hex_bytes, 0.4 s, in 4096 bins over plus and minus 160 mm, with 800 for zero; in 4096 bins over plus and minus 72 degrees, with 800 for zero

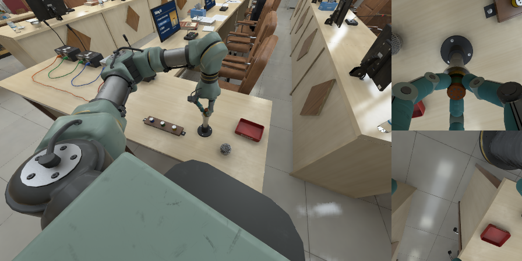R 480 214 51, 0 100 0, -86 0 52, 142, tips 0 -82 147, 71 41 147, -71 41 147. L 46 410 409, 0 100 0, -97 0 23, 19, tips 0 16 148, 14 -8 148, -17 -10 147. Base. Head 31 54. Camera 572, 0 81 59, 100 0 0

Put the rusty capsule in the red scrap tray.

8008008008008008000008008008008008008008008008007FB8047AA800800800FD88007967D37828427B888E8527B2800800800800800
